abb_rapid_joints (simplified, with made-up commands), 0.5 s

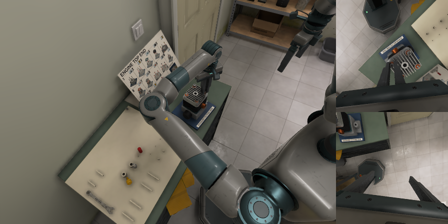R joints 159 -16 130 133 35 51 109, 354 -402 327, 0 0 -100, 0 -100 0, 128. L joints 92 7 -84 93 -88 96 -110, 558 -75 190, 0 0 -100, 27 96 0, 13. Torso joints 742. Base. Camera 168 412 988, 44 -27 -86, -62 -78 -6
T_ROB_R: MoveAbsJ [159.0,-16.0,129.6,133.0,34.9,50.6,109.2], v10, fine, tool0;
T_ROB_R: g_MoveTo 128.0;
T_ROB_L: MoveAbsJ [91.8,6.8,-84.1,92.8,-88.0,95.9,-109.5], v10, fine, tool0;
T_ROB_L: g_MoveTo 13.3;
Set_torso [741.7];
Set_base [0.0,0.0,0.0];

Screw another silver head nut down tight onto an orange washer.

T_ROB_L: MoveAbsJ [91.8,6.8,-84.1,92.9,-88.0,96.0,-111.0], v10, fine, tool0;
T_ROB_L: g_MoveTo 24.3;
Set_base [0.1,0.2,0.0];
